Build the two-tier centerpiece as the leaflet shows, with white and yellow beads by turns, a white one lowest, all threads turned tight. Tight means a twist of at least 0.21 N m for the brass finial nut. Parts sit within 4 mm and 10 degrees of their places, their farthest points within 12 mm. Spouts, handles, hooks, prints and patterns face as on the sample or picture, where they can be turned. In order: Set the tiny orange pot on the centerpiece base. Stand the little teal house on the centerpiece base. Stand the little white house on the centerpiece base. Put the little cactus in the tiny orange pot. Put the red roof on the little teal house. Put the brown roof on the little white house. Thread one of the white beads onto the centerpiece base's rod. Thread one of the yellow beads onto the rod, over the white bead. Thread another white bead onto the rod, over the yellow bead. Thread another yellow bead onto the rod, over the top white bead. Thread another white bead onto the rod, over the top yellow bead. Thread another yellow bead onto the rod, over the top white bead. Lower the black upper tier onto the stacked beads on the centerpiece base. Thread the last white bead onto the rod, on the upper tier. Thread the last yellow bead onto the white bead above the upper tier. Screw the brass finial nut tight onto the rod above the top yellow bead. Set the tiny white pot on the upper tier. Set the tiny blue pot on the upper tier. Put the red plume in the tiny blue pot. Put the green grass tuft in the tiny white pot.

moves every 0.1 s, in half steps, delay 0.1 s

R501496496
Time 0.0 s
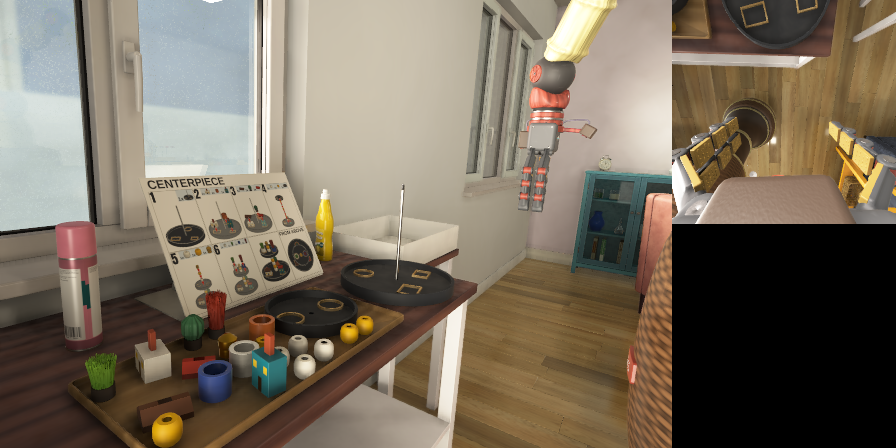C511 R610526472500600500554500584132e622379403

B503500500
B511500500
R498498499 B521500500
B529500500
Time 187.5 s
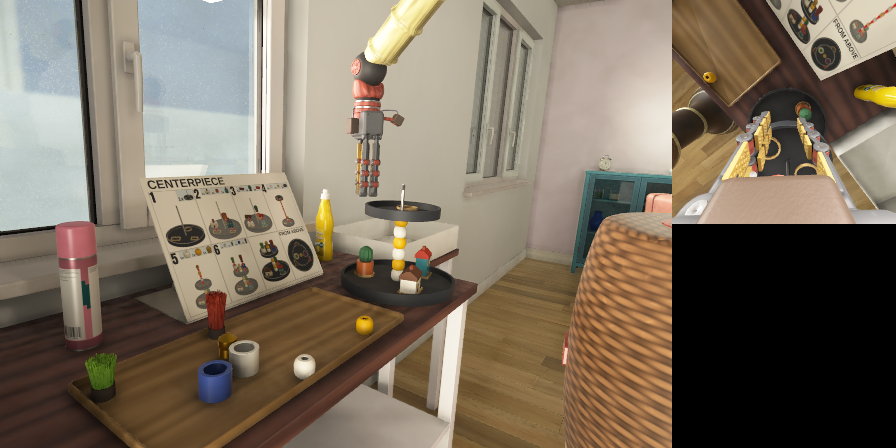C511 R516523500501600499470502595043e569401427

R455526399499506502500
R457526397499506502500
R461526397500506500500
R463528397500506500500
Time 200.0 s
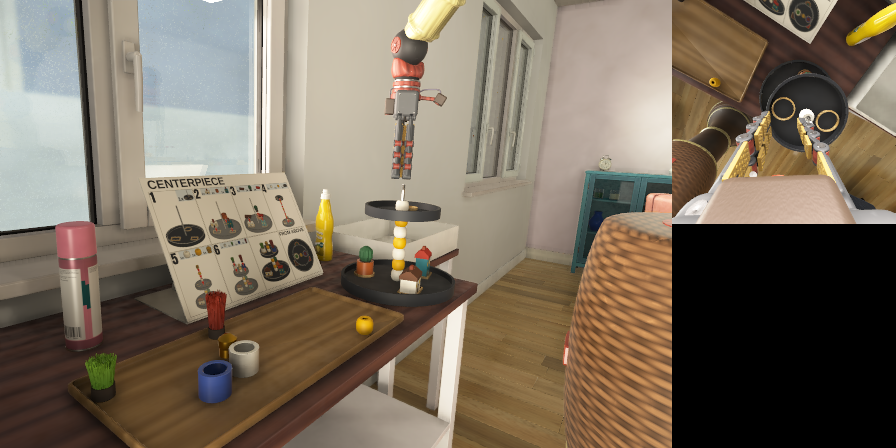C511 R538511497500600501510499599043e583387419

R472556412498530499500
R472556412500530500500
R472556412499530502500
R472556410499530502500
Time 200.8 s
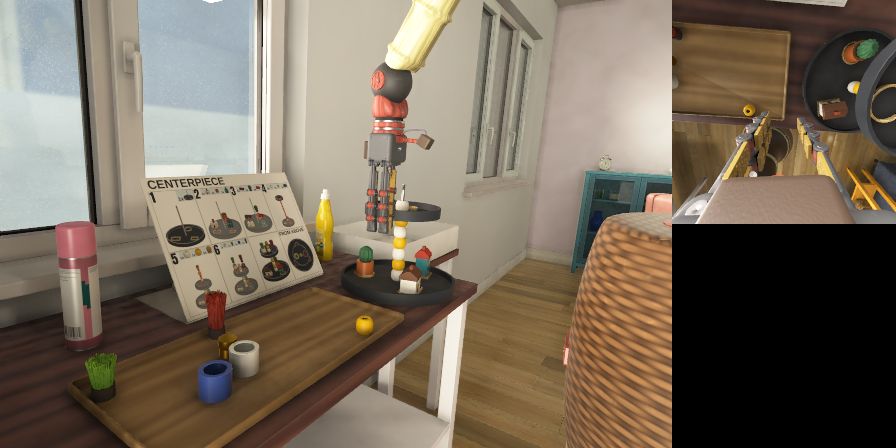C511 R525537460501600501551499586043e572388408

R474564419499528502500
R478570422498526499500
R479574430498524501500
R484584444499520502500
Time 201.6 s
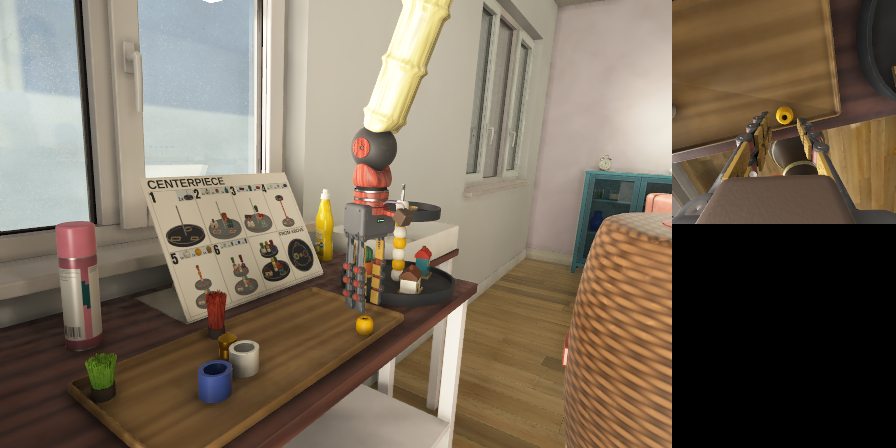C511 R516569435501600500574500567043e554405406

hold
hold
hold
R502498499
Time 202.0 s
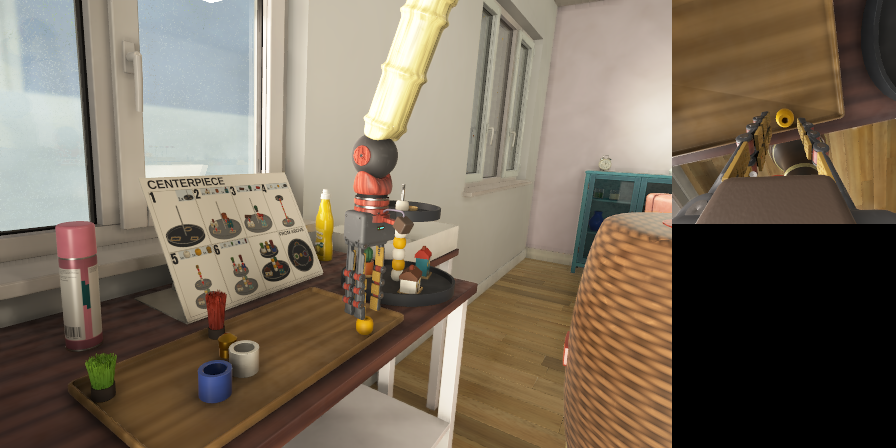C511 R516571436500600500574500567043e553407407

hold
R504498501
hold
R504498501
hold
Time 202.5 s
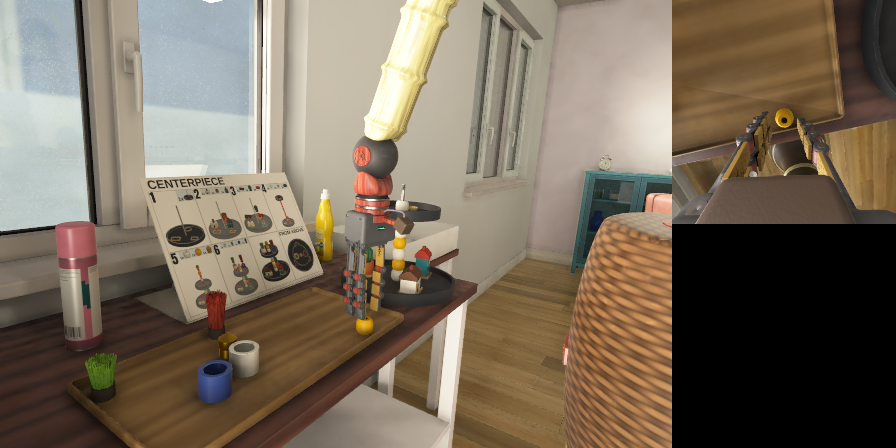C511 R517571436500600500574500567043e553407407

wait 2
R502506501
R502516501
R502524501
R502526501
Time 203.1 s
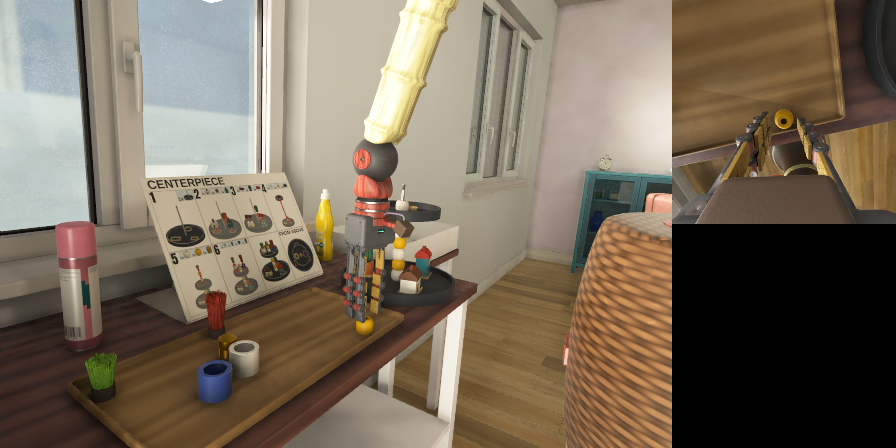C511 R517572436500600500574500567043e552409408

R502526501
R502520501
R502510501
hold
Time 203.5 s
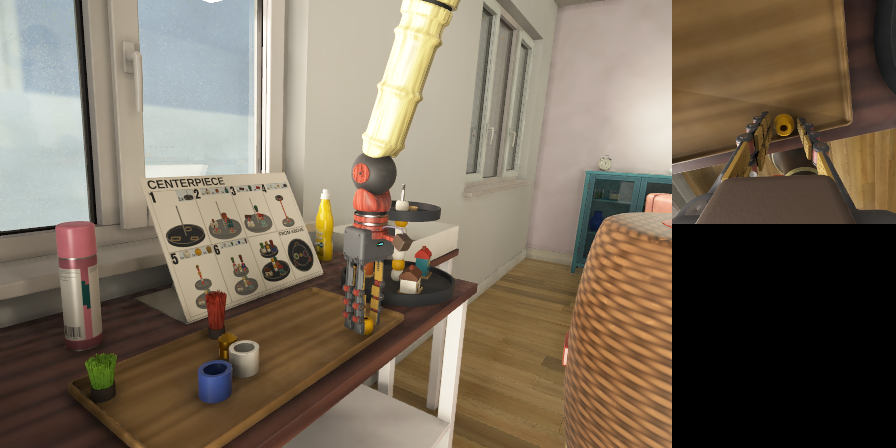C511 R517578436500600500574500567043e550413410

hold
R502496499500500500486
hold
hold
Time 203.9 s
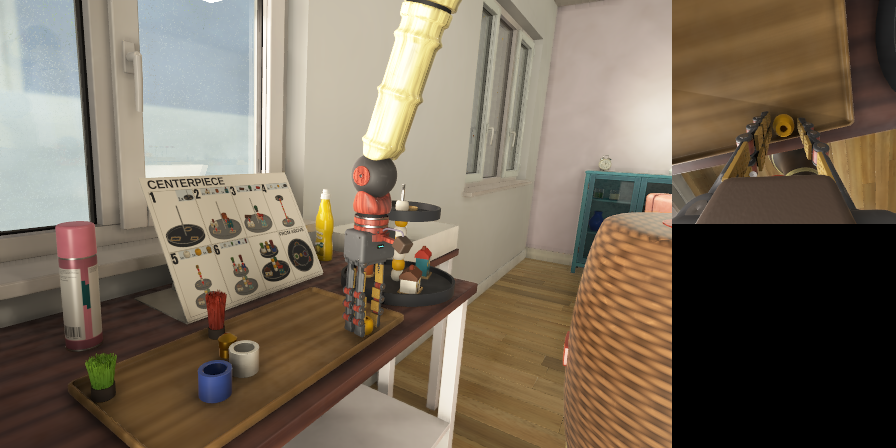C511 R517579436500600500574500567043e550414410

R500496500
hold
hold
hold
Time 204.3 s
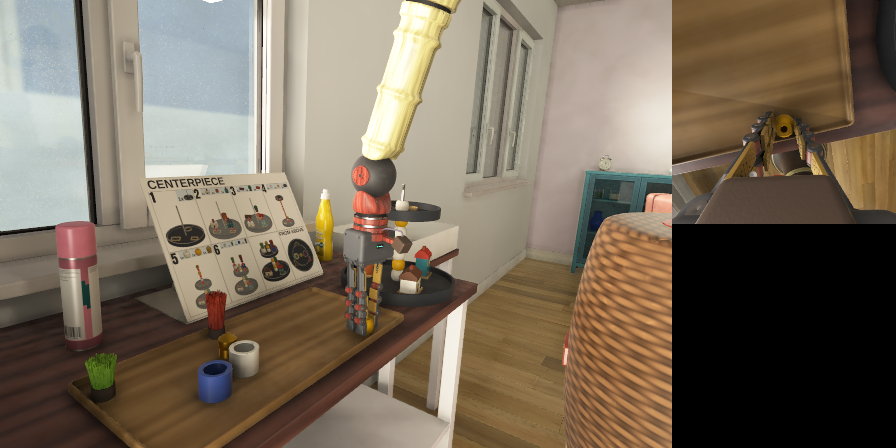C511 R517579436500600500574500567031e550414410

hold
R502478501
R503454503
R505424512
R509406521
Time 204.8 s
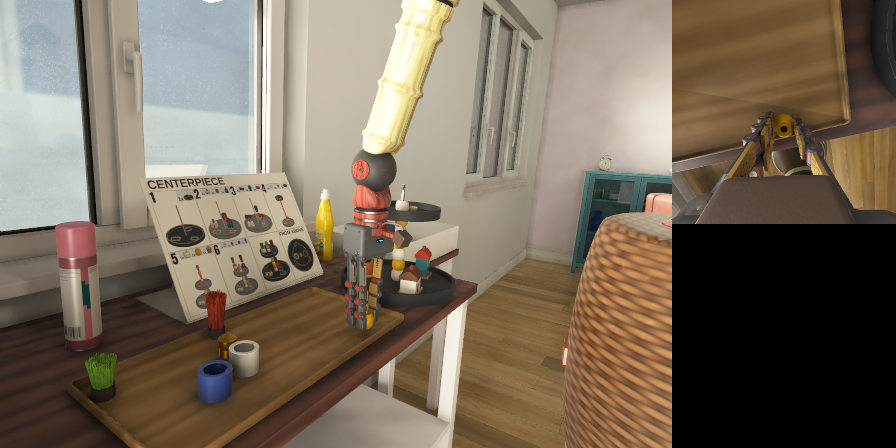C511 R517575436500600500574500567031e552410408

R512398539
R517402552
R522410564
R524416575
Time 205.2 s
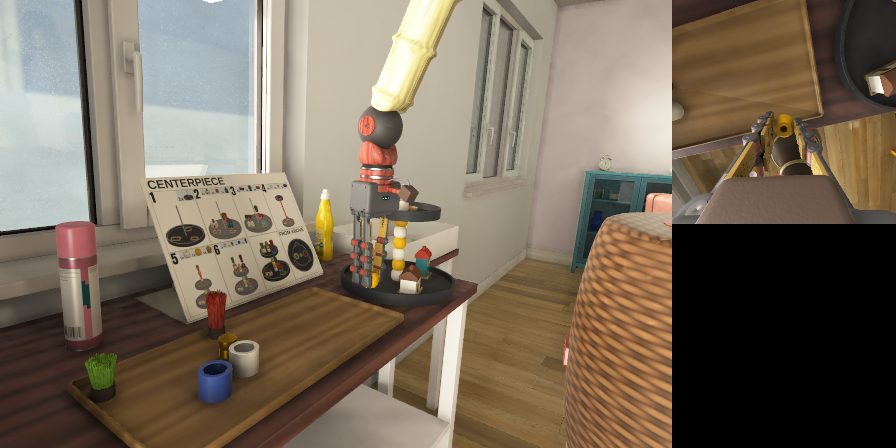C511 R518558442499600500574500567031e561397406

R526422580
R526426581
R527432584
R528434588
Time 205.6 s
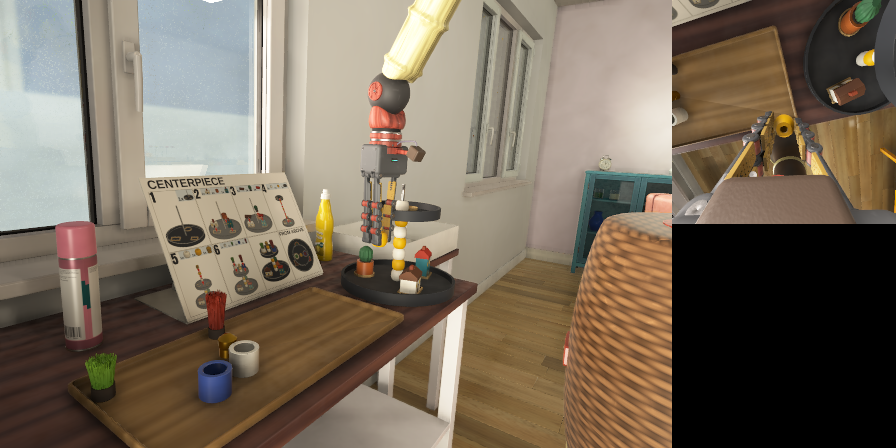C511 R524539460500600500574501567031e571390408

R528436588
R528438588
R528438588
R528436588
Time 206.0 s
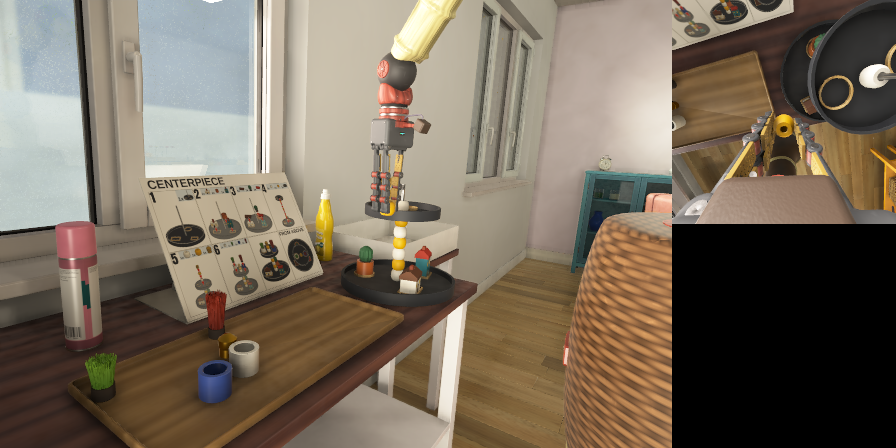C511 R529527476500600499574501567031e577388413

R529436586
R527438586
R527440586
R525442583
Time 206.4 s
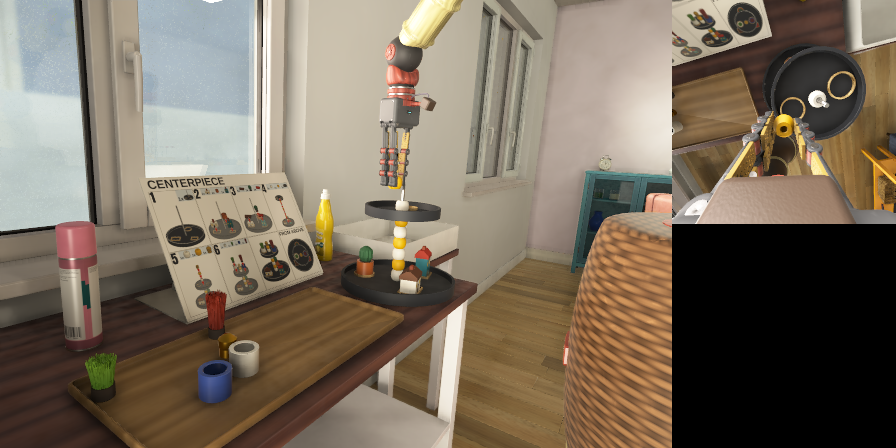C511 R536513498500600499574501567031e581389420

R523456570
R519476553
R510502525
R504518507
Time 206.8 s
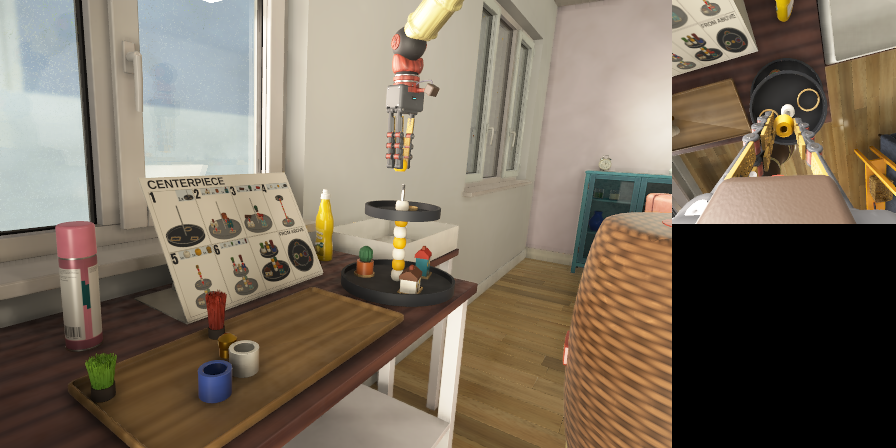C511 R541505513500600499574500567031e583392427

R501516496
hold
hold
R501496496
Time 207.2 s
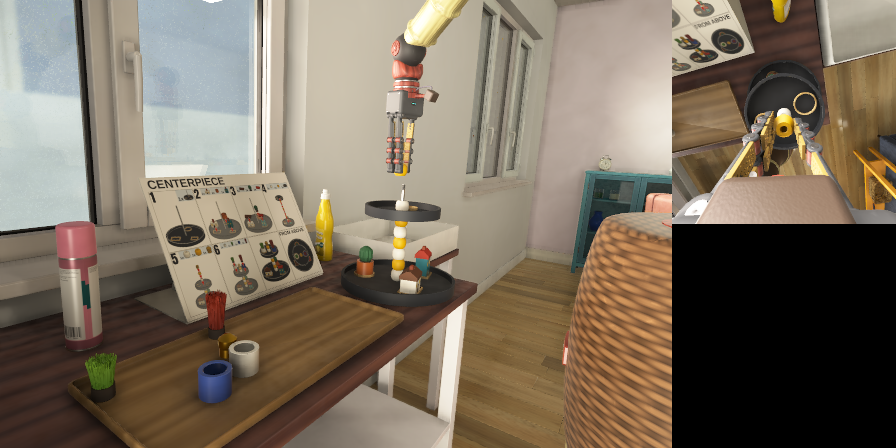C511 R542508515500600500574500567031e583394428

hold
hold
R499496496
hold
hold
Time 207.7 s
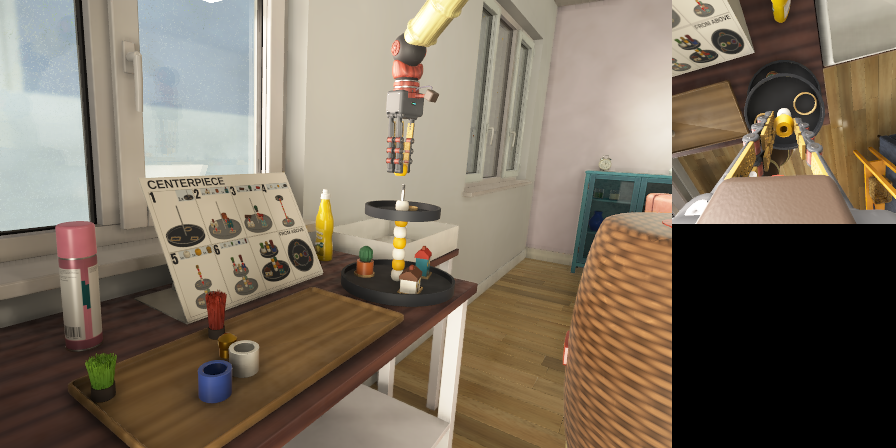C511 R542508515500600500574500567031e583394428

hold
R507504489
R512514485
R515520483
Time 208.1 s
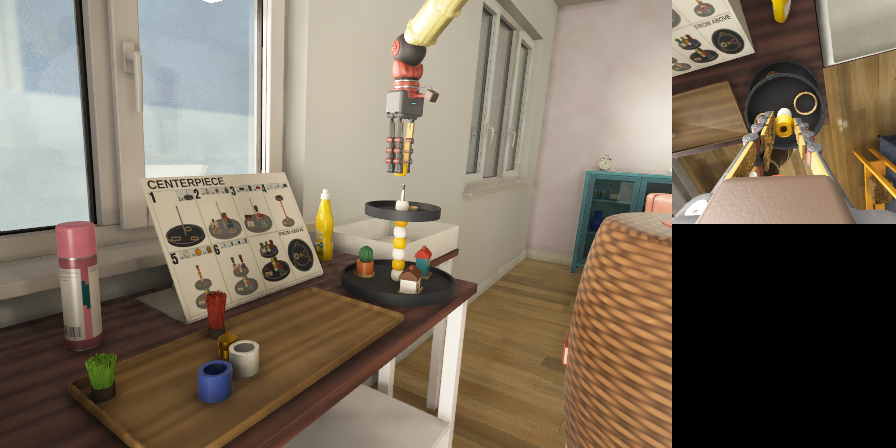C511 R542508515500600500574500567031e583394428

R510520486
R506520491
R501520496
R501532498
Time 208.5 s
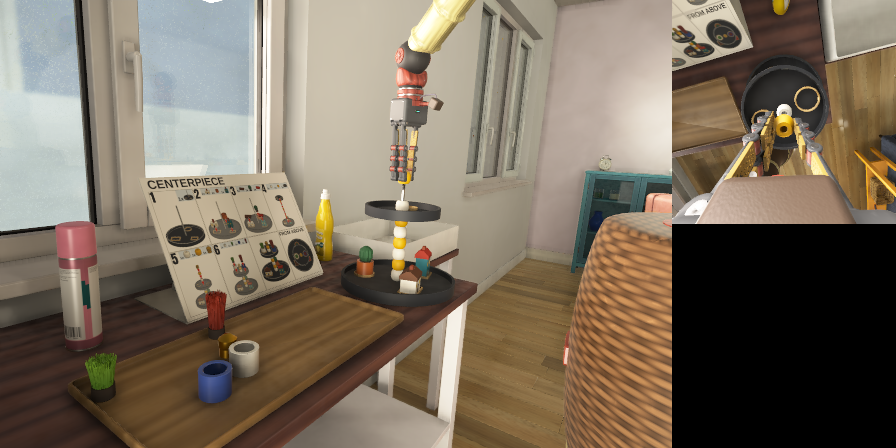C511 R544513512500600500574500567031e584394428

R501542496
R501538496
R501524496
R501510496
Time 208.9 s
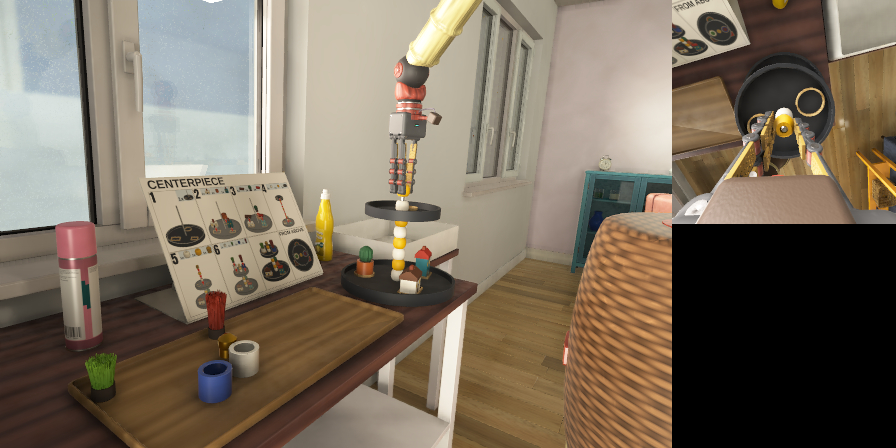C511 R544521512500600500574500567031e582397430

hold
hold
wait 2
R501496496500500500512
hold
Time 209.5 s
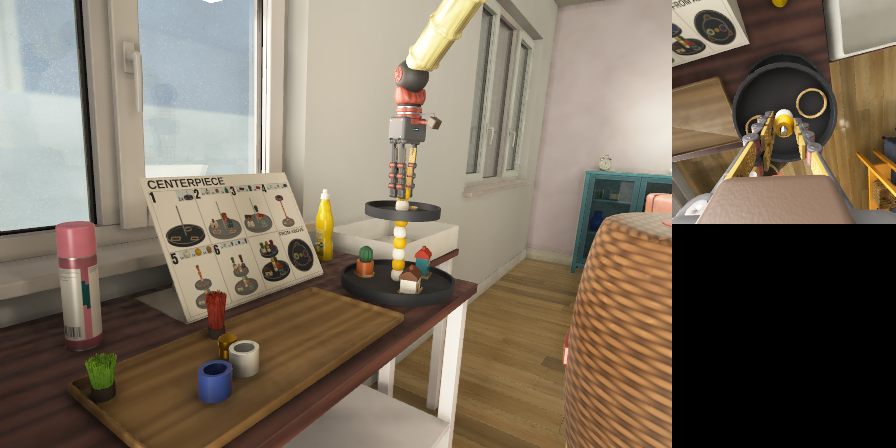C511 R544523512500600500574500567031e582398431

hold
hold
hold
hold
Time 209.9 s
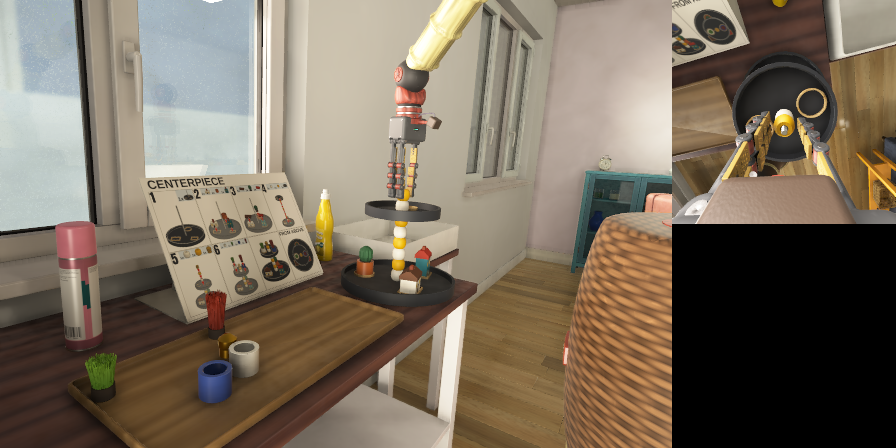C511 R544523512500600500574500567043e582398431

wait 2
R501478498
R501454498500500500497
R499428496
R497416489
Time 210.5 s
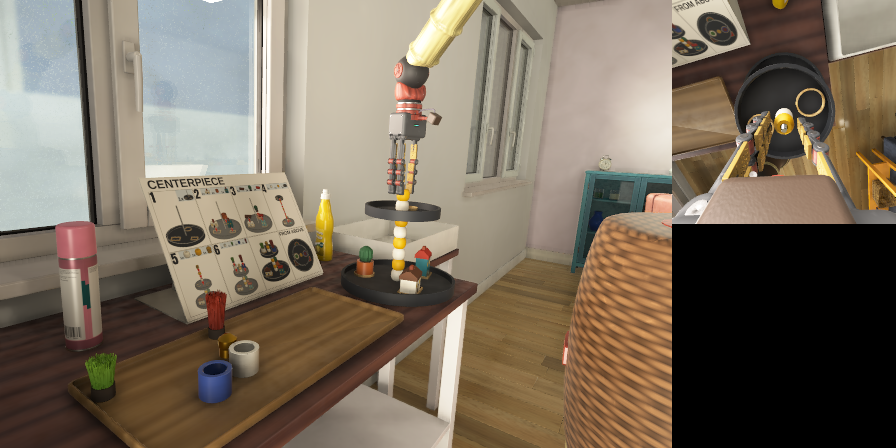C511 R544519512500600500574500567043e583396429

R481430472502496501500
R462458450500494500500
R444490429498492499500
R432510420500490500500
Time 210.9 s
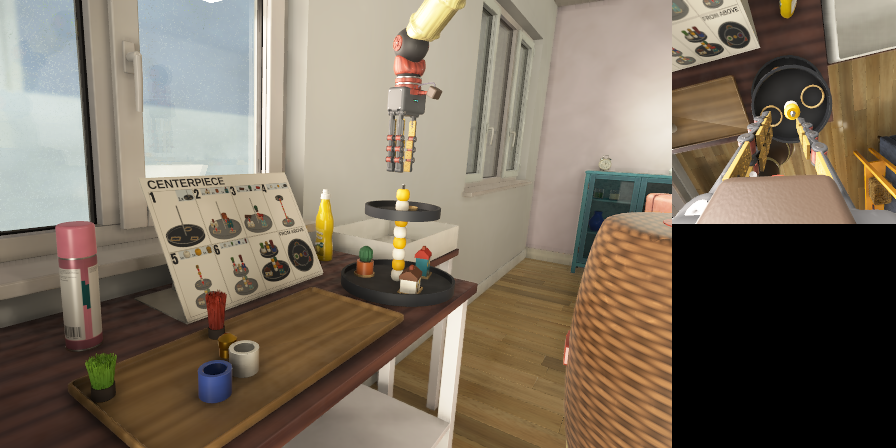C511 R540506507500600500573500569040e583389423

R432526415500490500500
R434532414500490500500
R437534417500490500500
R437534419499492502500
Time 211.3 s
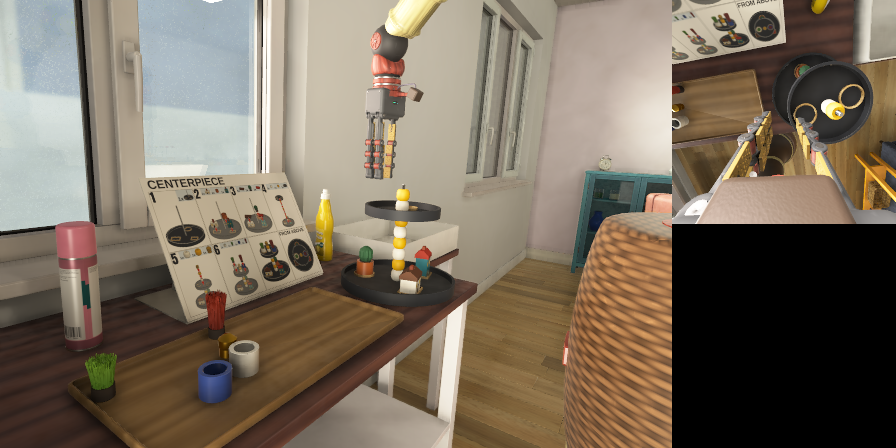C511 R525511490501600500568499574040e577388415

R437536417498492501500
R435538416498490501500
R435538418500490500500
R435538416500490500500
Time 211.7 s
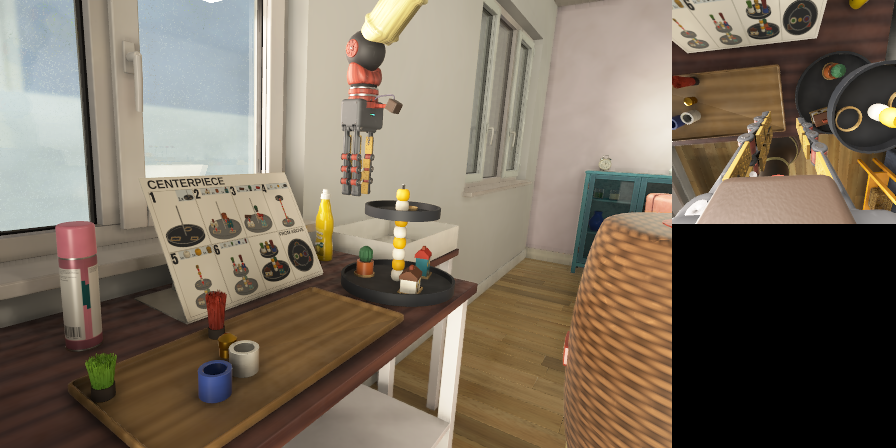C511 R511519473500600500562500578040e569389409

R435536416499490502500
R437536419499490502500
R436536421499492502500
R436536421499492502500
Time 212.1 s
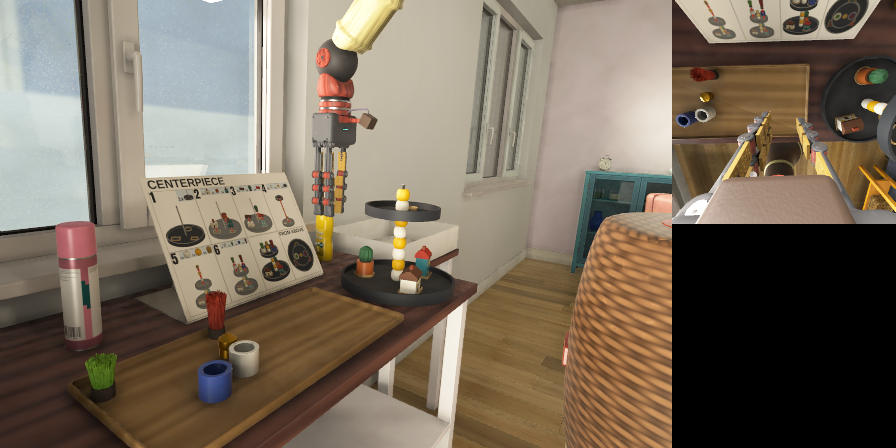C511 R498527458501600500557499582040e560392404

R436536421499490502500
R437536419499490502500
R437536419498490501500
R436538421498490501500
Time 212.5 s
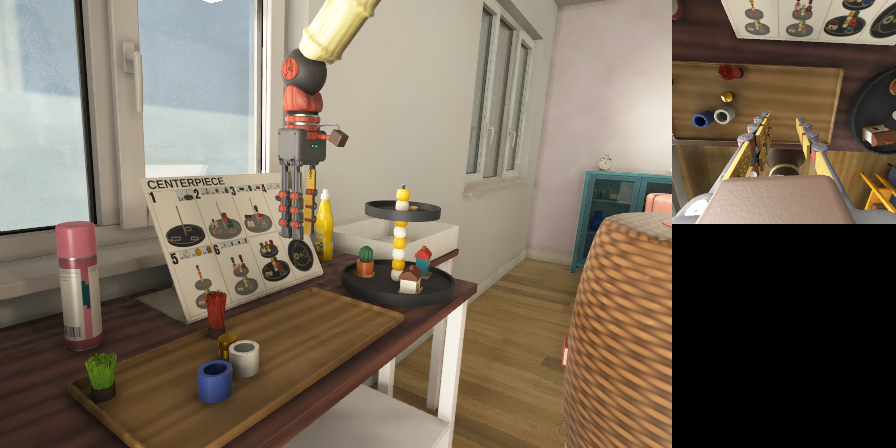C511 R484536442501600501552499586040e550397397

R438540423499492502500
R439542426499492502500
R443550427499492502500
R446558432499492502500
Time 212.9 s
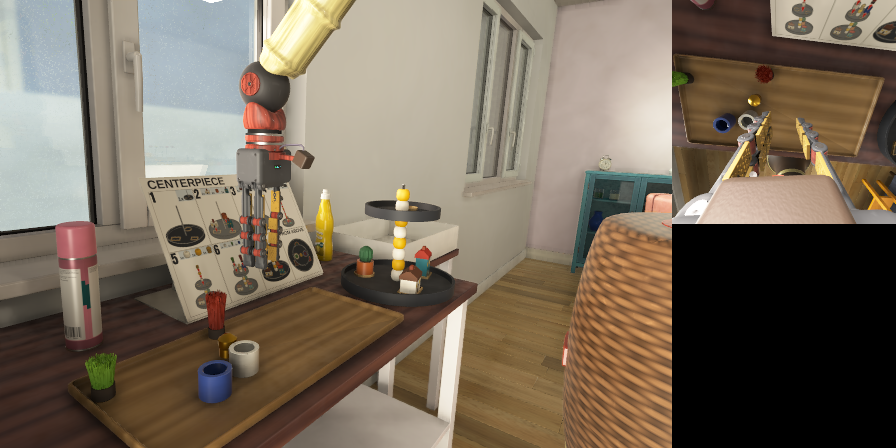C511 R468546423501600500545499589040e539405391

R455572444499492502500
R468580458
R485572477
R496550493499498502500
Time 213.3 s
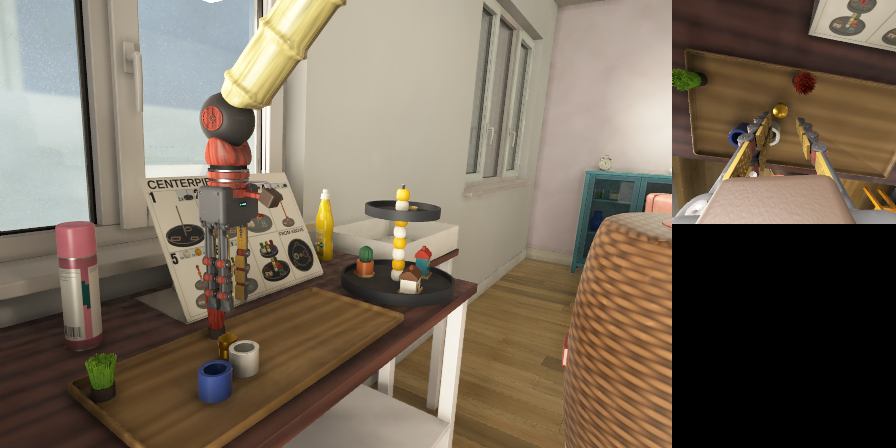C511 R458559411501600501541499591040e529418386

R501522502
Re488508507
hold
R504496501
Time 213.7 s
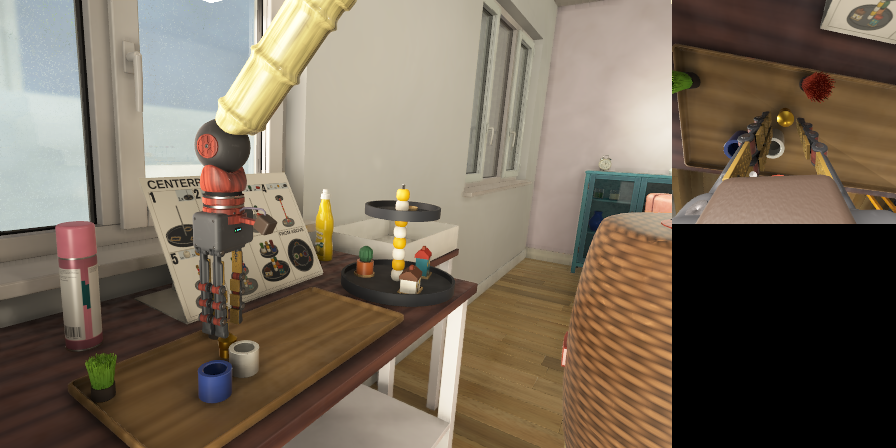C511 R457569409501600500540499592040e526422386

R504500501
R503508503
R502518507
R503526505
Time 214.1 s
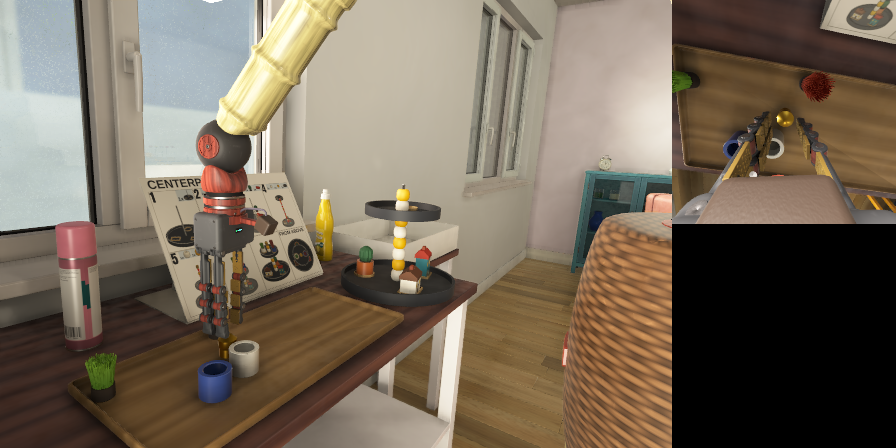C511 R457569409500600500540499592040e525423386

R503528503499498502500
R504526501
R504522499
R502512499
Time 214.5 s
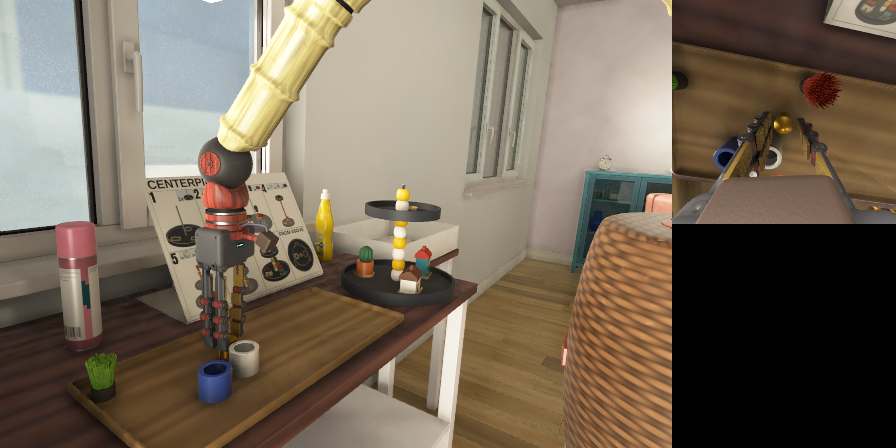C511 R457575410500600500539500592040e524428388

hold
hold
R504494501500500500487
hold
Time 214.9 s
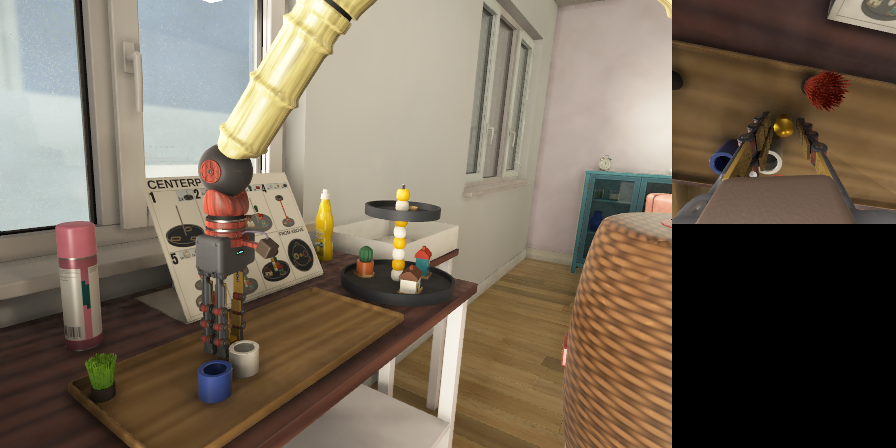C511 R457578410500600500539500592040e523429388

R502496501
hold
hold
hold
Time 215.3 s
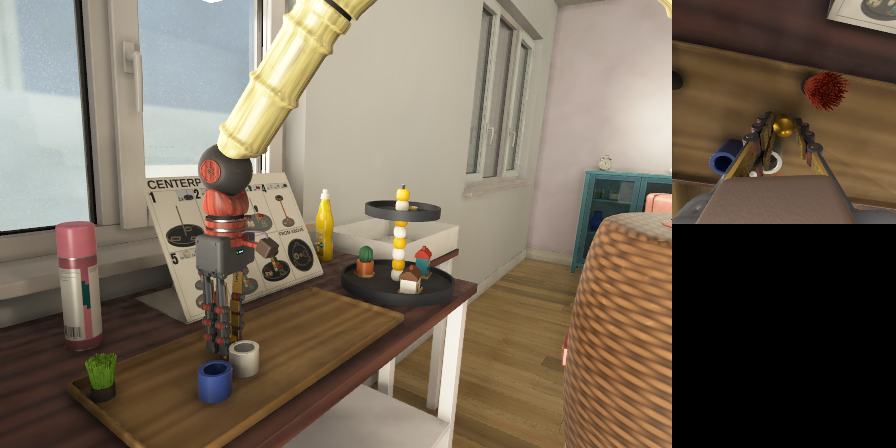C511 R457578410500600500539500592030e523429388

hold
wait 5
R505496503
hold
hold
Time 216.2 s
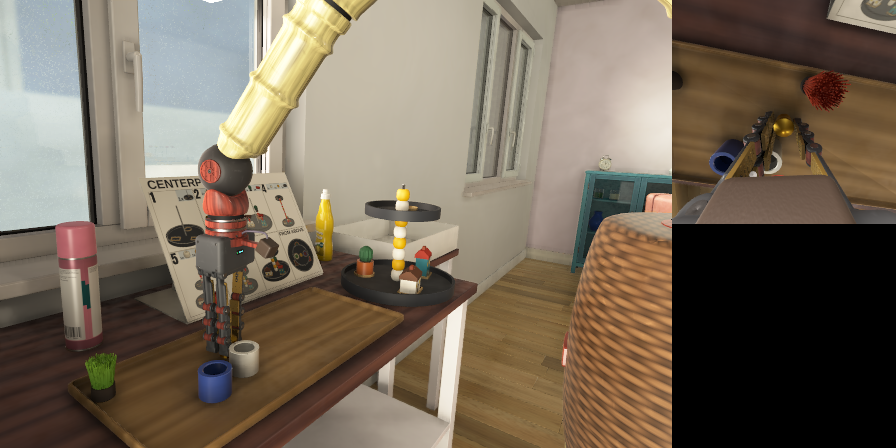C511 R457578410500600500539500592030e523429388

hold
R502476501
R503454503
R513424514499494502500
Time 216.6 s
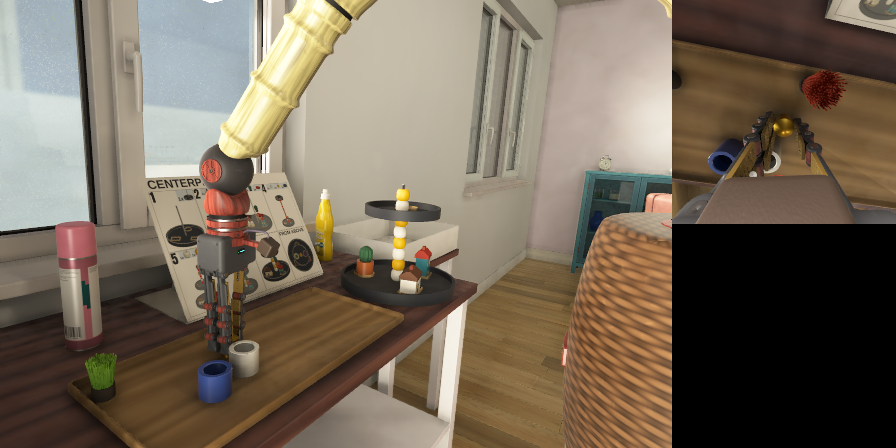C511 R457577410500600500539500592030e524428388

R528410526498488499500
R540406544498480499500
R549416557501474498500
R555428564501470498500
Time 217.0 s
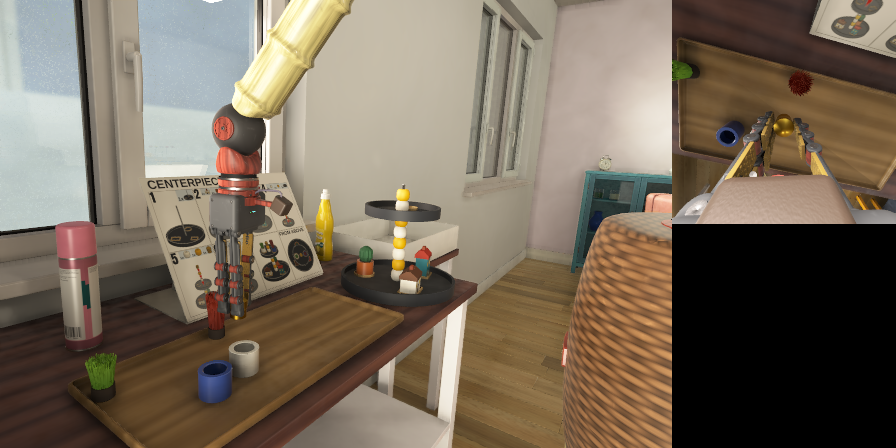C511 R462560415499600500531500595030e531415389

R560436570501466498500
R563440573500464500500
R565442575500464500500
R565444575501464498500
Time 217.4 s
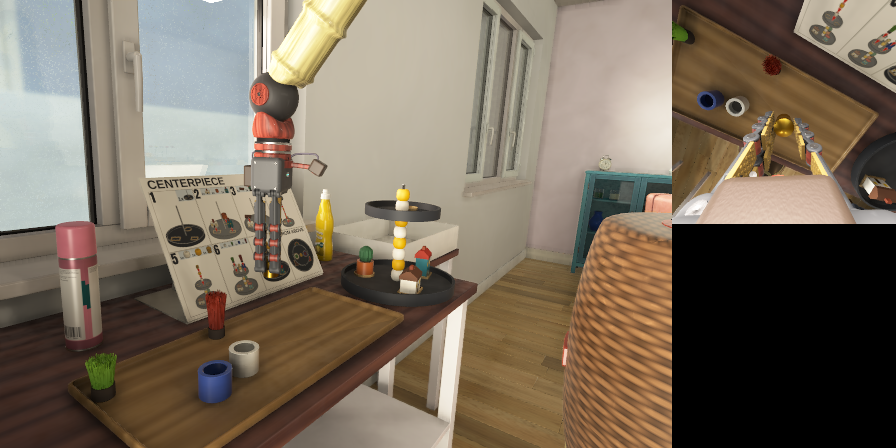C511 R474547429499600500508500600030e542404395

R565444575501464498500
R563444575502464499500
R565444573502464501500
R565444573500464500500
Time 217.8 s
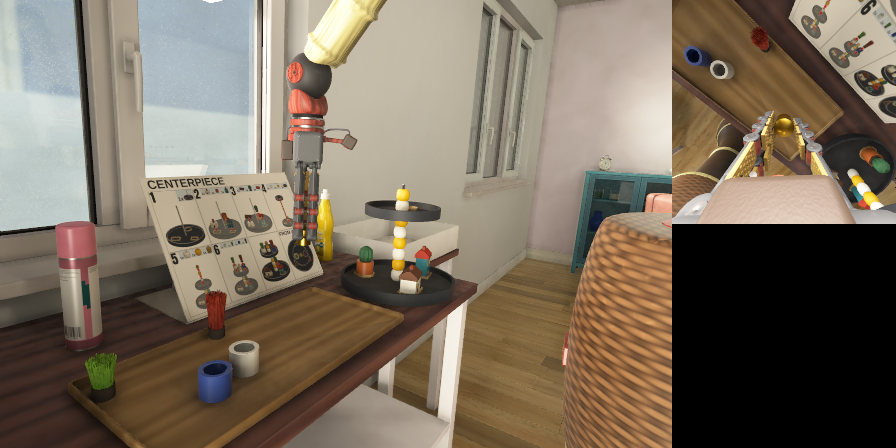C511 R487535445500600500481500598030e553396401

R567444576501464498500
R565446575501464498500
R563446575501464498500
R563444575502464501500
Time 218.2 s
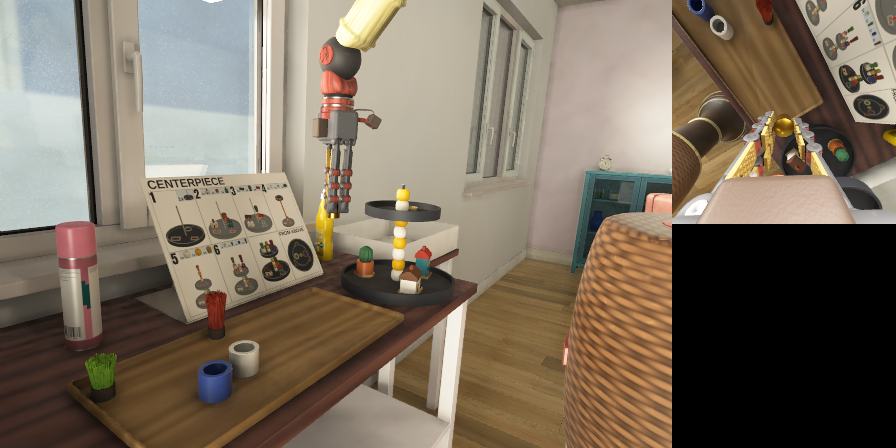C511 R501524461500600499456500590030e563390405

R565444573502464501500
R566444571500464500500
R564444571501464498500
R561446572502466499500
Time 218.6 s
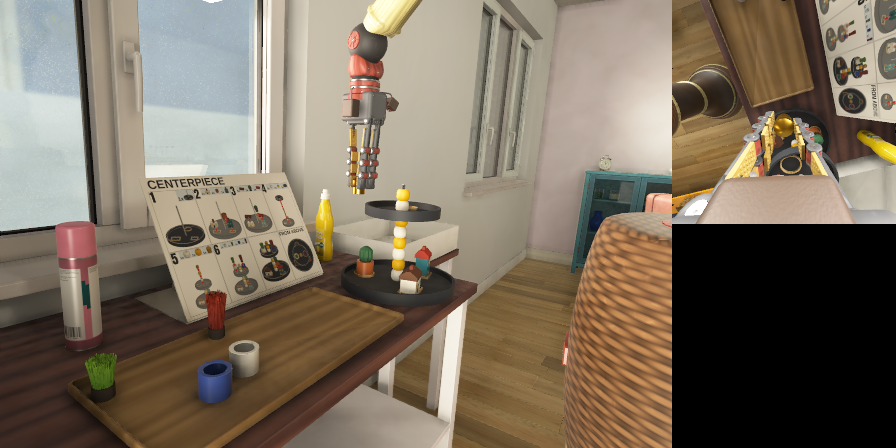C511 R513515474499600500437500577030e572386409

R561444572502466499500
R561446572500464500500
R563450573500462500500
R563460573502462501500
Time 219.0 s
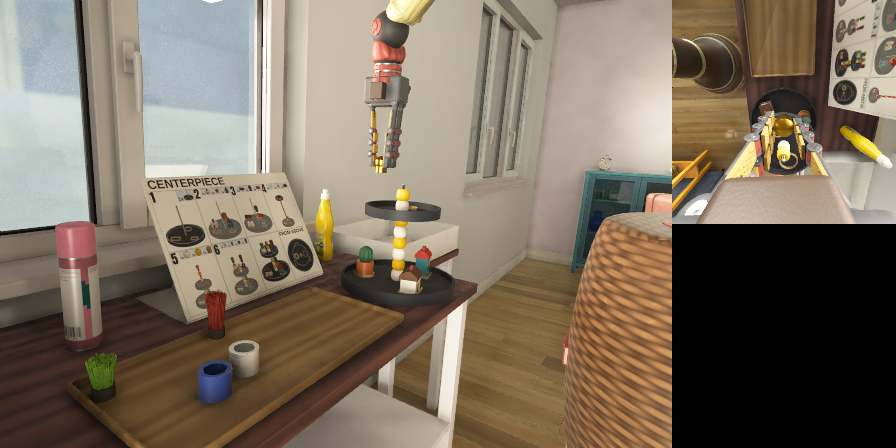C511 R528502492500600499417500556030e580384414

R562474568502464499500
R551502555502472499500
R535528538502480501500
R518544517500490500500
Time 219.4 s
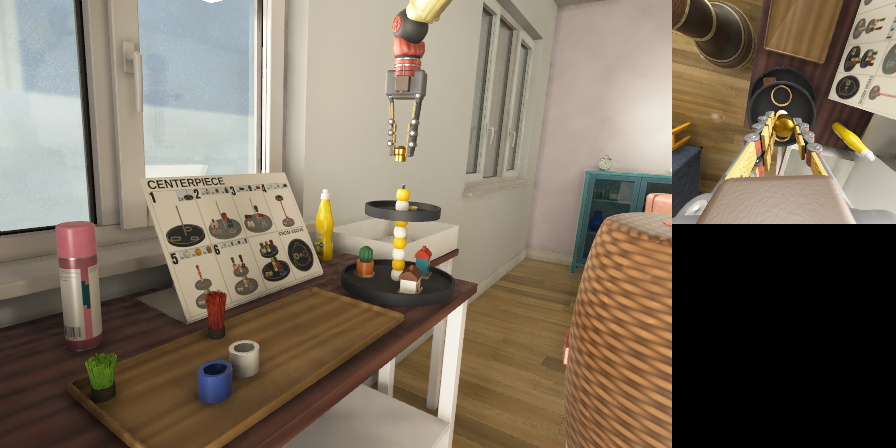C511 R541498507500600500406500533030e585386420

R505540503
R501524496
hold
hold
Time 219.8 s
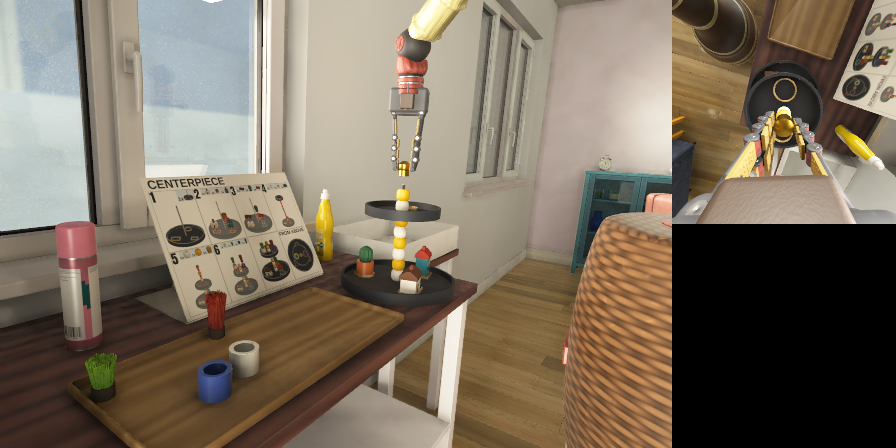C511 R543507510500600499404500529030e584390424

hold
hold
hold
R499496496
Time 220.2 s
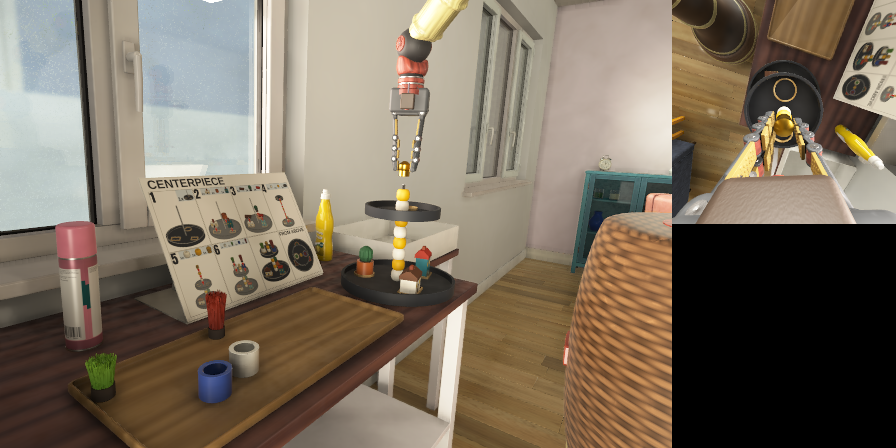C511 R543506510500600500404500529030e585390424

R497496495
hold
hold
hold
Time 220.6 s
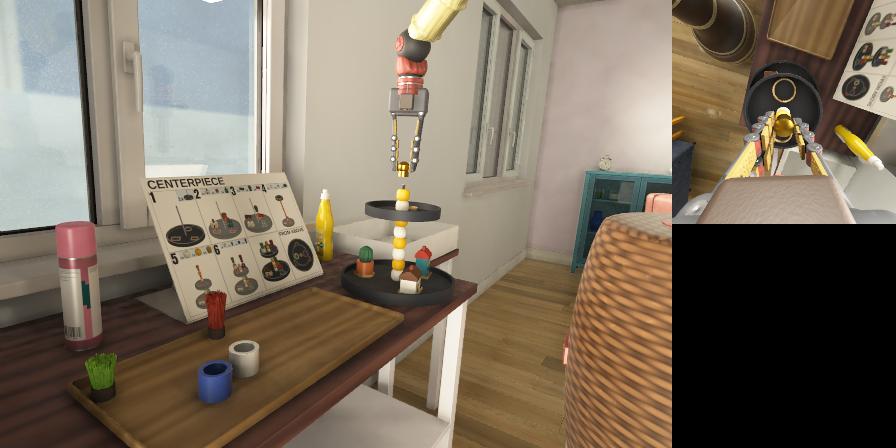C511 R543507509500600500404500529030e584390424

R505506505
R509514513
R510518511
R505514503
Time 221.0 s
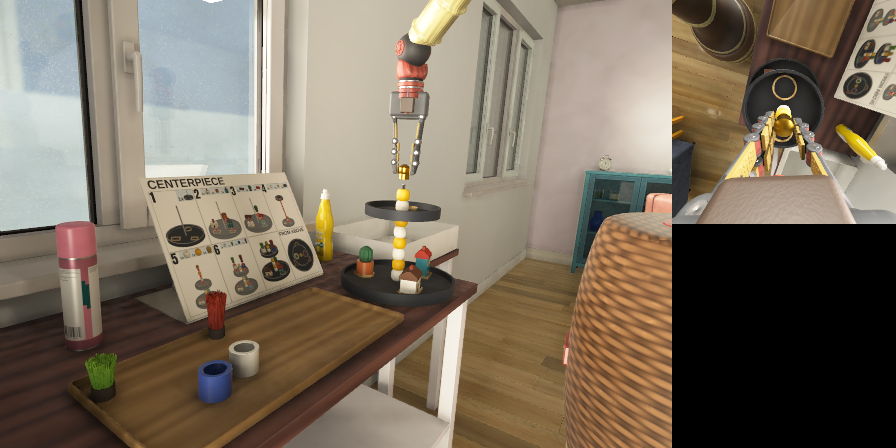C511 R544509512500600500404500529030e584392426

R502510499
R501508496502498499500
R501510496
R499510496
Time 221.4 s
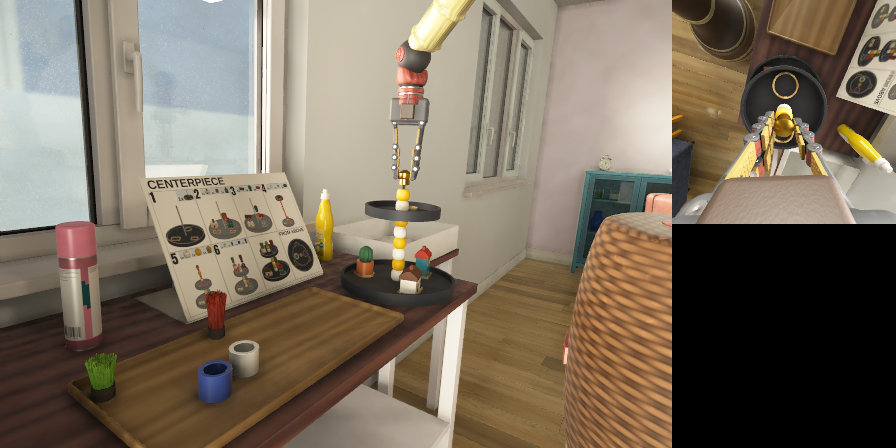C511 R544512512500600500404500528030e584393427

R501504496
hold
hold
R501498496500546500500
R501498496500592500500
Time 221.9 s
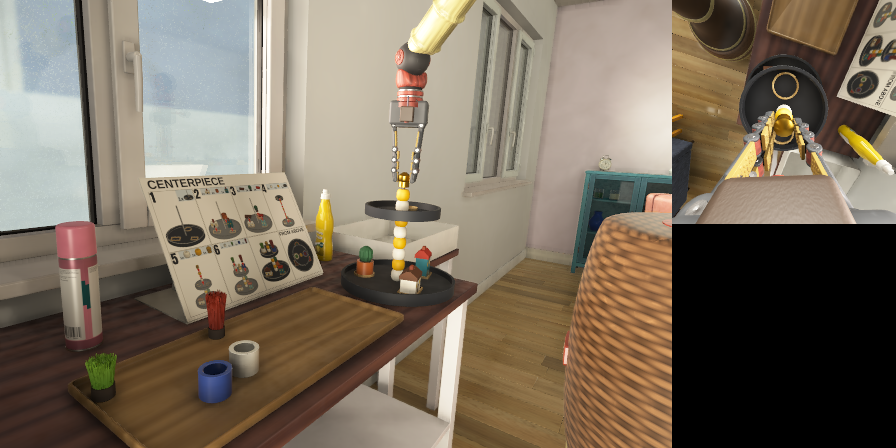C511 R544513512500600500404500528030e584394428

R501498496500610500500
R501498496500610500500
R501498496500610500500
R501498496500606500500
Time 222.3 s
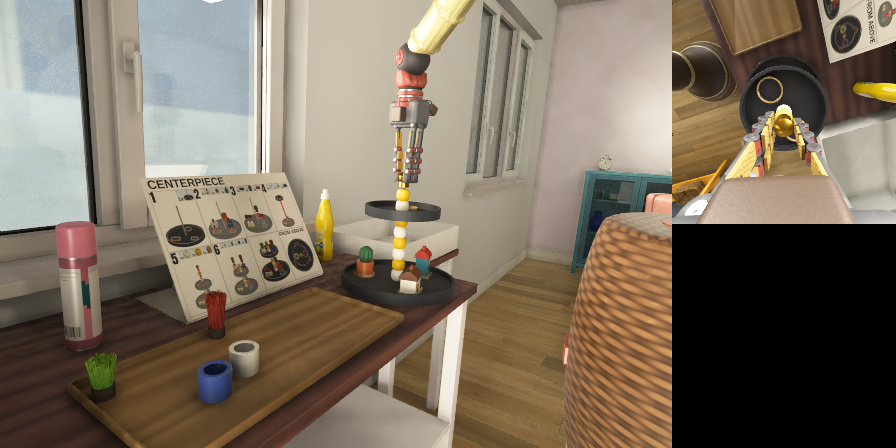C511 R544513512500600500447500585030e584394428

R501498496500582500500
R501498496500554500500
R501498496500540500500
R501498496500536500500
